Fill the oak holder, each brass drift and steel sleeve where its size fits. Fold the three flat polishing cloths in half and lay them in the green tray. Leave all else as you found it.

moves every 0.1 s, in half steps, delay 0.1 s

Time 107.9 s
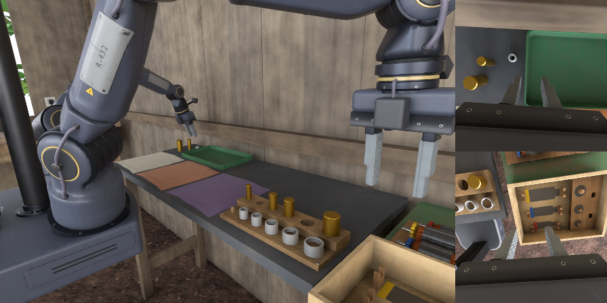C515 R555540333500600500562500421047e479463344 L451567582527594521562500421033e391482516

L463502593
L470512577
L477522556
L489524530
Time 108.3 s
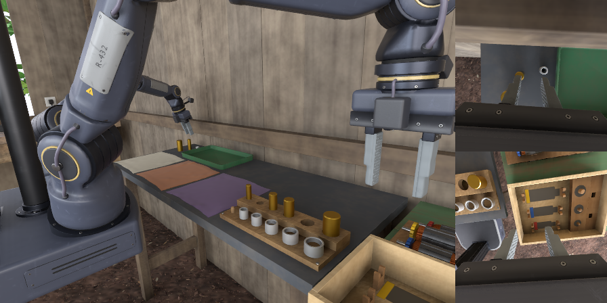C515 R555540333500600500562500421047e479463344 L445569600526594520561500421033e391495523

L495522512
L498512501
hold
L499498498
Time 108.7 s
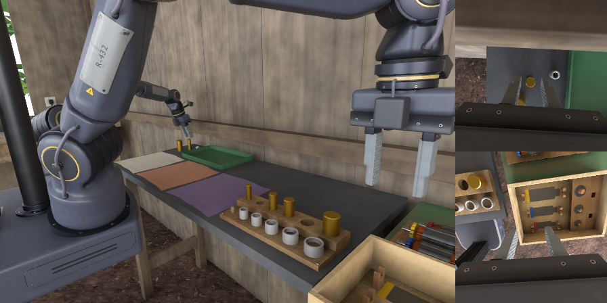C515 R555540333500600500562500421047e479463344 L444573603527594521562500421033e391498524

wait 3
L499500498
hold
hold
L497498497
hold
L499498498
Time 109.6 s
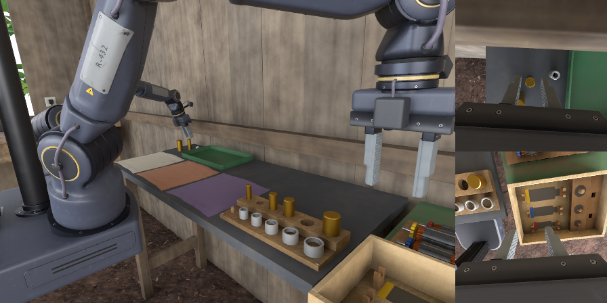C515 R555540333500600500562500421047e479463344 L444573603527594521562500421033e391498524

L500502500
L499510498
L497518500
L497526500
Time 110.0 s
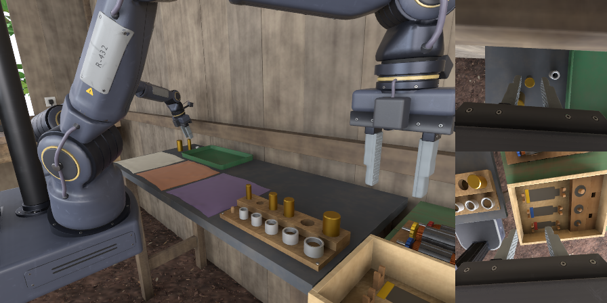C515 R555540333500600500562500421047e479463344 L444574603526594521562500421033e391499524

L498528501
L500526500
L500520500
L499514498
